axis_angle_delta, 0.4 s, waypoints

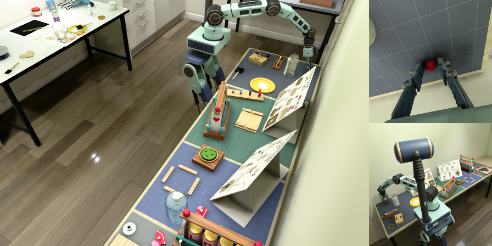R 681 326 28, 30 1 -96, 0 100 1, 37. Base. Camera 722 -1629 1141, -35 62 -70, 87 49 1

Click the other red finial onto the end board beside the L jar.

position: 0.0 0.1 0.0; rotation: 0.71 -0.69 0.10 0.1; gripper: 0.0
base: 0.0 0.0 0.0
